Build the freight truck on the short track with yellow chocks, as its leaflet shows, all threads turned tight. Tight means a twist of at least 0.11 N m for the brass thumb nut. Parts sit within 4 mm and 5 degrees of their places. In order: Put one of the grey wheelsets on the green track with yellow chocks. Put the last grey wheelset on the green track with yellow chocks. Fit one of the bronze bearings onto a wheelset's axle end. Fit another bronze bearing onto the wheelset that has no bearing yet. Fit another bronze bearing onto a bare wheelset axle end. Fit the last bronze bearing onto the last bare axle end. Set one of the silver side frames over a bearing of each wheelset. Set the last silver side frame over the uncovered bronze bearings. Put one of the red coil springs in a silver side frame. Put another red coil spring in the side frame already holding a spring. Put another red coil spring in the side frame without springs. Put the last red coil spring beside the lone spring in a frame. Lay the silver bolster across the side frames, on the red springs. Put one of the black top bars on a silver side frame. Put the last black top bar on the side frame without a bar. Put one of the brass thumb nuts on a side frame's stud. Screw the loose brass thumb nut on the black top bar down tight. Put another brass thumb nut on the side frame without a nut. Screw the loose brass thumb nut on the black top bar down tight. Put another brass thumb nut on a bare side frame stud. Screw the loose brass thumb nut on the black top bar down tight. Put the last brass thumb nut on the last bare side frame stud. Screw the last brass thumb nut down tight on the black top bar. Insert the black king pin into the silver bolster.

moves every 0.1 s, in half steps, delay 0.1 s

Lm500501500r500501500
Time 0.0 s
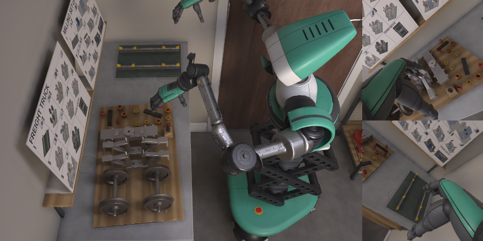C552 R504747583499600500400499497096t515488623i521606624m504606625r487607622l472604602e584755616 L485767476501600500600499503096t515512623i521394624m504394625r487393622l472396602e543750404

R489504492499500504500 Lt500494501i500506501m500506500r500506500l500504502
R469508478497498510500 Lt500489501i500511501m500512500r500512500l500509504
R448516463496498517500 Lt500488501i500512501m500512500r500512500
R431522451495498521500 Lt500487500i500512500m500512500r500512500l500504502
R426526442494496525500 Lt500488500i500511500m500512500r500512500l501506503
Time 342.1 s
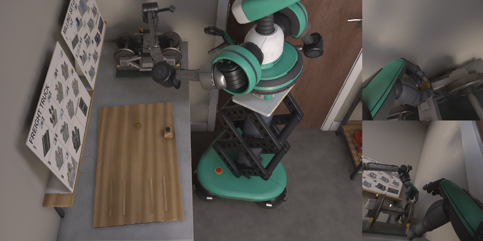C552 R529802610402515488483404524096t515488623i521606624m504606625r487607622l472604602e661800600 L462789621500600500506500400013t521468624i524438626m505442624r490458556l478458551e479769520

L503500500501520498500
L503500500500518500500
L502500501500518500500t493470487r500499500
L502498501500494500500
Lt492470487
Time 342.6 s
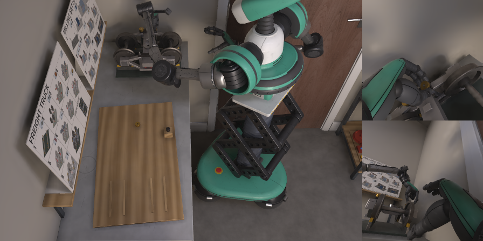C552 R529802610402515488483404524096t515488623i521606624m504606625r487607622l472604602e661800600 L462789621501600500493500400013t521467624i524438626m504442624r490458556l478458551e480769521

hold
L500500500t492470486
hold
L500500500500484500500t490476490i497514495m502510496
L500500500500446500500t492482493i498511496m502507497
L502498501500436500500t498486496i498510497m501505498
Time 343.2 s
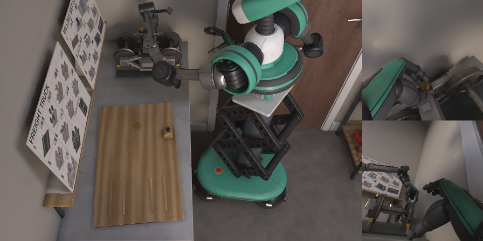C552 R529802610402515488483404524096t515488623i521606624m504606625r487607622l472604602e661800600 L462789621501600500509500400013t511468623i524438626m506441625r490457556l478458551e479770519

L501498498500464500500t502489497i498508497m500505498
L501498498500490500500t506491498i498507498m500504498
Lt507492498i498506498
Lt507494499i499505498m500503499
Lt507496500i499504499m500502500l500500501
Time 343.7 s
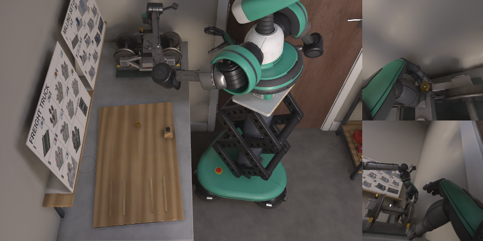C552 R529802611402515488483404524096t515488623i521606624m504606625r487607622l472604602e661800600 L462789621501600501532500405015t510469624i524438625m506439625r490457556l478458551e479770518

Lt505496500i499504499
Lt501498500i499502500m500501500
Lt499500500i499500500m500500499l500500499
L500500500t499501499i500499499m500499499l500500499
Lt500502499i500499499m500498499
Lt500502500i500498500m500498500
Lt501505500i500495500m500494500r500501501l501500501
Lt503508500i500492500m500491500r500502503l500500503
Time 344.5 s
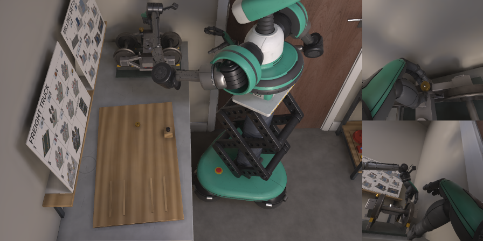C552 R530802610402515488483404524096t515488623i521606624m504606625r487607622l472604602e661800600 L462789621501600501532500405021t509471623i524435625m506436625r490457556l478458551e479770519

Lt504506500r500502507l501501503
Lt504504501l501502505
L500498500t503501501r500500503
L501480498r500500502l500500502
L501458496r500500502l500500502
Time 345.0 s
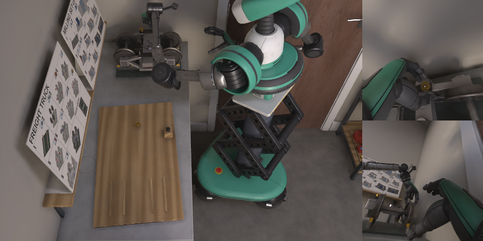C552 R530802610402515488483404524096t515488623i521606624m504606625r487607622l472604602e661800600 L462789621501600500532500405036t514479624i524428625m506428625r490459563l479460556e479769519

L495456479500492500500t501500500
L490468456502484501500r500500502l500500502
L482480428503476502500
L475492407505468503500l500500501
L474498395504466501500e492508404
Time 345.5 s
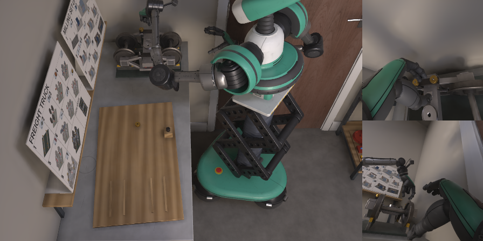C552 R530802611402514488483404524096t515488623i521606624m504606625r487607622l472604602e661800600 L459780609499600503546503411036t515478624i524428625m506428625r490460566l478460559e477769507

L475498397503464500500l501501501
L474500398504464498500
L474500398502464497500
L474502398502464494500
L474504398500464493500
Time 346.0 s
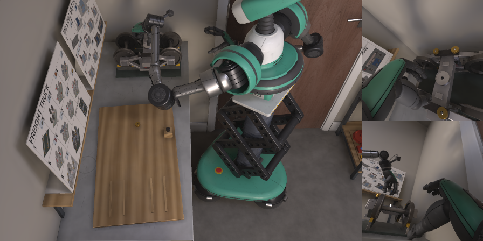C552 R530802611402514488483404524096t515488623i521606624m504606625r487607622l472604602e661800600 L452780581498600507573506432036t515478624i524428625m506428625r490460566l479461560e478769482

L476504399500464493500
L478504399500464493500e526470415
L480506397498464496500
L482506397497464498500
L487508400494464501500
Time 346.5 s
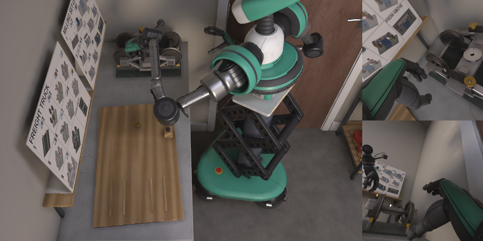C552 R530802610402515488483404524096t515488623i521606624m504606625r487607622l472604602e661800600 L445781553501600507592502460036t515478624i524428625m506428625r490460566l479461560e486761459

L491510403492466504500
L493512402491466506500
L498518403492466504500
L502526404493466503500
L504534405496464499500
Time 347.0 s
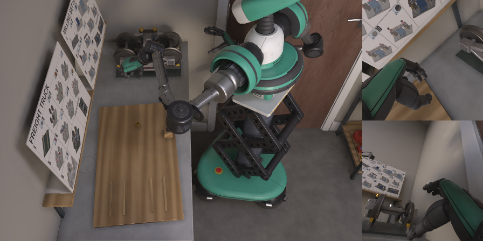C552 R529802610402514488483404524096t515488623i521606624m504606625r487607622l472604602e661800600 L443785529496600501599504489036t515478624i524428625m506428625r490460566l479461560e497745444

L507544407500464497500e555432475
L512552410501466496500
L512554413501468496500
L513558419502468494500
L510558434502474497500
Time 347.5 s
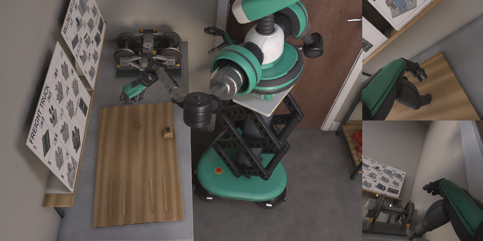C552 R530802610402514488483404524096t515488623i521606624m504606625r487607622l472604602e661800600 L446799501498600500597502525036t515478624i524428625m506428625r490460566l479461560e513724437

L509556453502482497500
L504544473500490497500
L501532488
L501518498500498500500
L502506501
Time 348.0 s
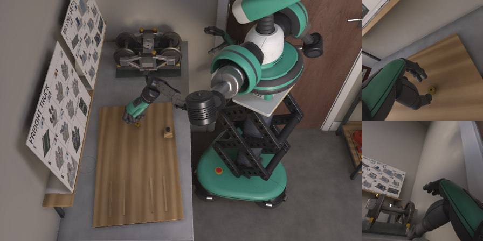C552 R530802610402515488483404524096t515488623i521606624m504606625r487607622l472604602e661800600 L447811492501600501593499537036t515478624i524428625m506428625r490460566l479461560e513724437

hold
hold
L500512500498500499500
L501526498
L501528498
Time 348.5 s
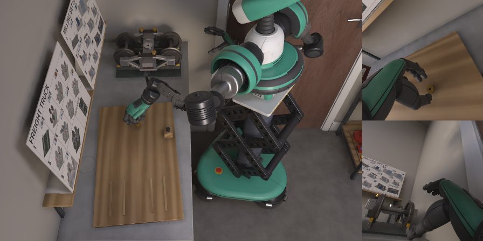C552 R530802610402514488483404524096t515488623i521606624m504606625r487607622l472604602e661800600 L447813492501600501593499537036t515478624i524428625m506428625r490460566l479461560e512725437

L500522500
L500518500
L502512501
L500506500
hold
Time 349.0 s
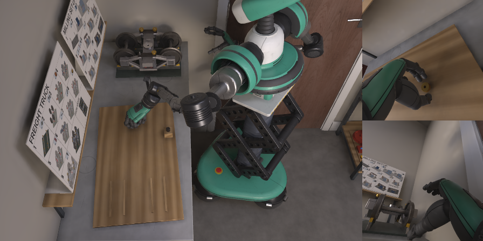C552 R530802610402515488483404524096t515488623i521606624m504606625r487607622l472604602e661800600 L448819492501600500593499537036t515478624i524428625m506428625r490460566l479461560e509728437

hold
hold
Lt500495500i500505500m500504500
hold
Lt500495500i500505500m500504500
Lt500496500i500505500m500504500
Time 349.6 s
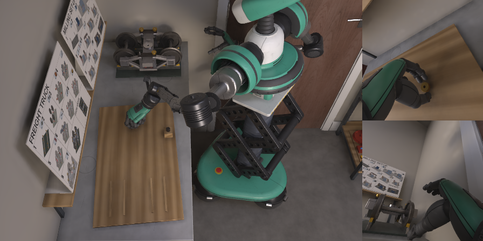C552 R530802610402515488483404524096t515488623i521606624m504606625r487607622l472604602e661800600 L447819492501600500593499537027t515474624i524433625m506431625r490460566l479461560e509728437

Lt500496500i500505500m500504500
Lt500496500i500505500m500504500
Lt500496500i500505500m500504500
Lt500501500i499500500m500504501
Lt500498499i499501499m500499500
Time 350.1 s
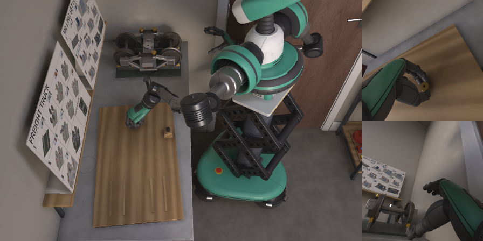C552 R530802610402515488483404524096t515488623i521606624m504606625r487607622l472604602e661800600 L447819492501600500593499537019t515471625i524438626m506437625r490460566l479461560e509728437

Lt501492498i499504499m500501499r500500499l500500499
Lt501486496i499507498m500503497r500500497l500500497
Lt501488497m500505498
L500488503r500500497l501500497
L503468507499502502500r500500497l501499498
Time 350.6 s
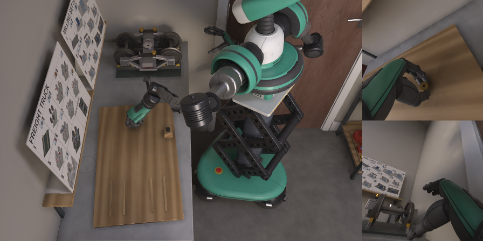C552 R529802610402515488483404524096t515488623i521606624m504606625r487607622l472604602e661800600 L447818492501600500593499537017t515469624i524438625m507436625r490460563l479461557e510727437

L500456524499508502500l501499498
L499456553500516500500t501489497r500500497l500500498
L499460578501524498500m499505498l500500498
L497460591500528500500t501488497r499500497l500500498
L495458597500530500500l500499498
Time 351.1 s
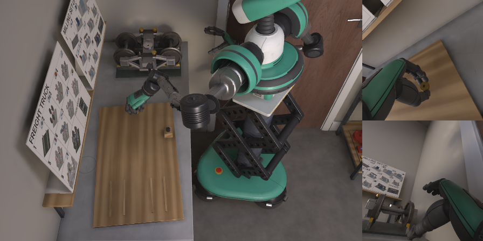C552 R530802610402515488483404524096t515488623i521606624m504606625r487607622l472604602e661800600 L447807508501600500598499521017t515469624i524438625m506437625r490460559l479460553e506732438

L497458598501532498500i499507498r500499498
L497458598503532500500m500506498l500499499
L498458599502530501500t500488496r500499499l500499499
L497458601502530501500t500487496r499499499
L497458598500530500500
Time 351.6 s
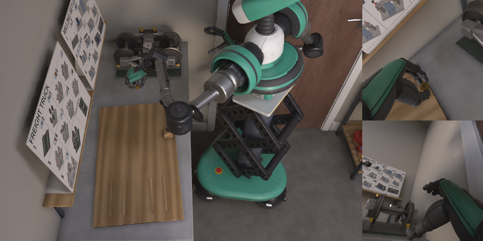C552 R530802610402515488483404524096t515488623i521606624m504606625r487607622l472604602e661800600 L447795535501600500600499491016t515469624i524439625m506437625r490459557l478459551e492754449

L497458598500530500500t501486496i499507498r500499499
L500458600500530500500m500507497r500498499
L501458599502530501500e459530589
L499458598502530501500e464514585
L498462589502528501500
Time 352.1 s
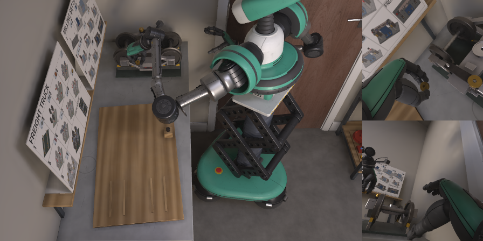C552 R529802610402515488483404524096t515488623i521606624m504606625r487607622l472604602e661800600 L446784562501600500593499463016t514469624i524439625m506437625r490457556l478458551e480767474

L499466578502524501500
L500482559502518501500
L501504537502512501500
L499520519502506501500
L500524507
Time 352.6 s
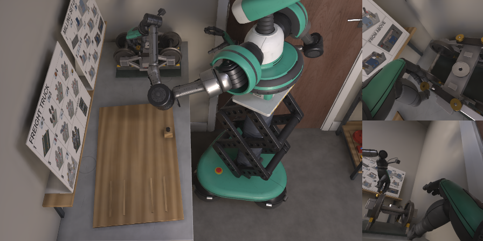C552 R530802611402515488483404524096t515488623i521606624m504606625r487607622l472604602e661800600 L446781576501600500586499449016t514469624i524439625m506437625r490457556l478458551e477768486

L500520500500500500500
L501510498
hold
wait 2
L502500501
L503504502
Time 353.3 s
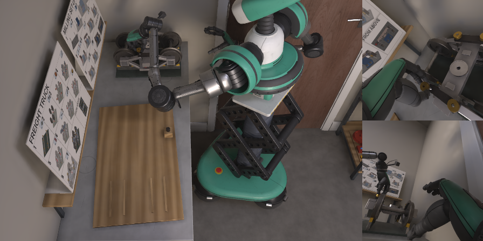C552 R530802610402515488483404524096t515488623i521606624m504606625r487607622l472604602e661800600 L446784576501600500586499449016t514469624i524439625m506437625r490457556l478458551e477769486

L503508502
L502510501
L500510500
L500508500
L500508500
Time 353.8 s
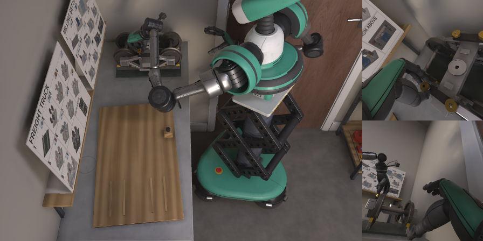C552 R530802610402515488483404524096t515488623i521606624m504606625r487607622l472604602e661800600 L447786577501600500586499449016t514469624i524439625m506437625r490457556l478458551e478770485

L500508500
L500508500500524500500
L500504500500568500500
L498500499502572501500
L498500499502538501500t502486496
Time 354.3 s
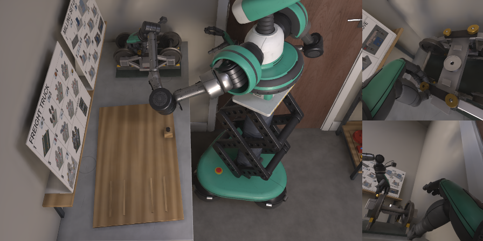C552 R530802610402514488483404524096t515488623i521606624m504606625r487607622l472604602e661800600 L447788577501600499572499430016t514469624i524440625m506437624r490457556l478458551e478770482

L499500502
Lt502488496i498506498m500505498
Lt501489497i499505499m500504499
Lt500494498i499502499m500502499
Lt500499500i501500500m500501500
Lt500501500i500499500m500499500
Lt500501500i500498500m500498500
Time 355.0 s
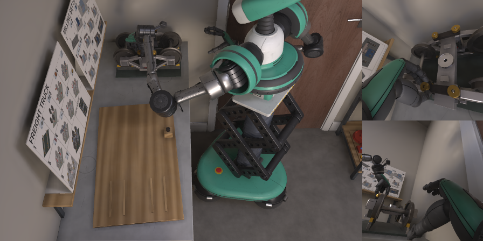C552 R530802610402515488483404524096t515488623i521606624m504606625r487607622l472604602e661800600 L447788577500600500559500420019t515472625i524438625m506437625r490457556l478458551e479770480

Lt500501500i500497500m500497500
Lt500502500i500497500m500497500
Lt500504500i500495500m500497500r500502504l500500502
Li500495500r500501503l500501503
Lt500502500m500498501r500502507l501503504
Lr500500504l501502505
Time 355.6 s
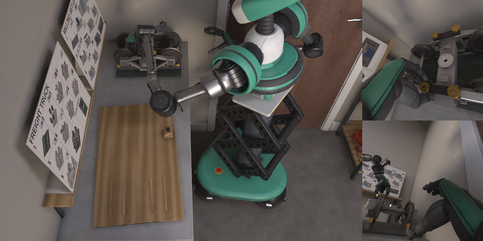C552 R530802610402515488483404524096t515488623i521606624m504606625r487607622l472604602e661800600 L447788577500600500559500420028t515476624i524432625m506433625r490458559l478459553e479770480

L497500505r500500504l500500503
L489500512t500499500r500500502l500500503
L482500512r500500502
L475500504
L470500504500500500500r500501501l501500501
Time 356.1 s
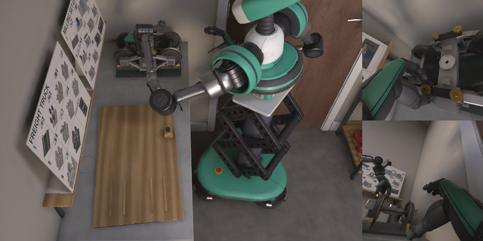C552 R530802610402514488483404524096t515488623i521606624m504606625r487607622l472604602e661800600 L444788579501600500559500419034t516480625i524431625m506431626r490459564l478461558e478770482

L472498512t499493499r500501501
L479500522t500490499l500500501
L492500529t502489498r500500501
L508498530t504490498
L519498525t505493499
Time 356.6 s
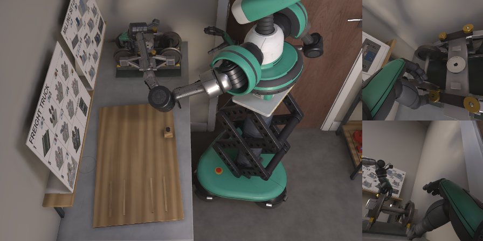C552 R529802610402515488483404524096t515488623i521606624m504606625r487607622l472604602e661800600 L439788583501600500559499419027t511474624i524431625m506432625r490459566l478461560e477770488

L526500516t505498500
L529500501t504501501
L525500488t501505501
L517500480t499506501e503496475
L506500475t497507501e504492471
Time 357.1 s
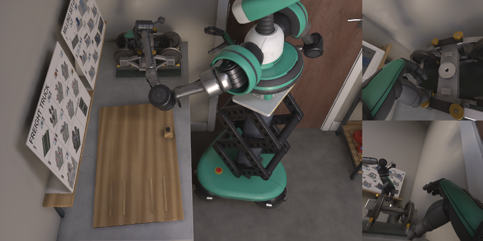C552 R530802611402514488483404524096t515488623i521606624m504606625r487607622l472604602e661800600 L446788584500600500559500419023t518469623i524431625m506432626r490459566l478461560e478771486

L495502472t496507501
L483502476t495507501
L473502483t493505501
L467500494t491501500
L470500508t493496499
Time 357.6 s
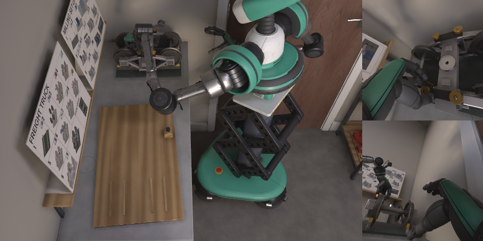C552 R530802610402514488483404524096t515488623i521606624m504606625r487607622l472604602e661800600 L443789579501600500559499420037t517483625i524431625m506432626r490459566l478461560e478770483

L478500521t496492499
L492500529t500492499
L506498529t503493499
L515500523t504495499
L525500513t506498500
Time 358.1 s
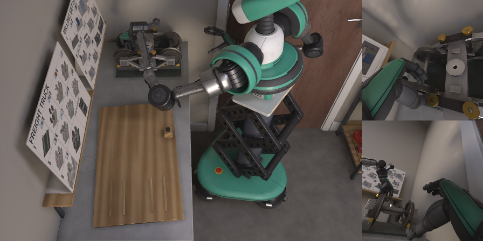C552 R529802610402515488483404524096t515488623i521606624m504606625r487607622l472604602e661800600 L440789584501600500559499419027t508473623i524431625m506432626r490459566l478461560e477770489

L530500502t507501501
L527502490t506504502
L521502478t505506502
L508500471t502508502
L495500469t499508501
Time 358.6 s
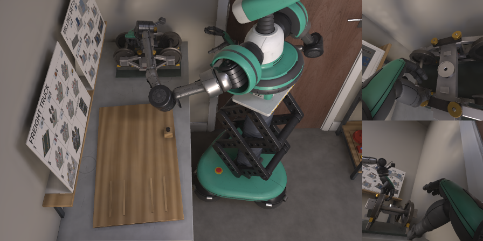C552 R530802611402514488483404524096t515488623i521606624m504606625r487607622l472604602e661800600 L446789583500600500559500419025t519471624i524431625m506432626r490459566l478461560e478771485

L483500476t497506501
L474500484t494505500
L469500495t492500500
L469500510t492496499
L478500521t494492499
